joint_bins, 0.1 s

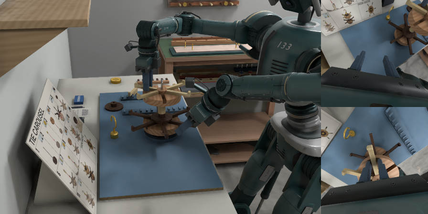R joints 90 42 -82 94 -89 98 87, 493 -200 201, 0 0 -100, -58 -82 0, 20. L joints 120 52 -126 127 -103 36 33, 446 113 196, 43 -47 -78, -74 -67 -1, 52. Torso joints 445. Base. Camera 759 1068 756, -22 -87 -44, -97 24 1

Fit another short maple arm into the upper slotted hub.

128 128 128 129 128 128 128 60 128 128 128 128 128 128 128 122 128 128 128 128
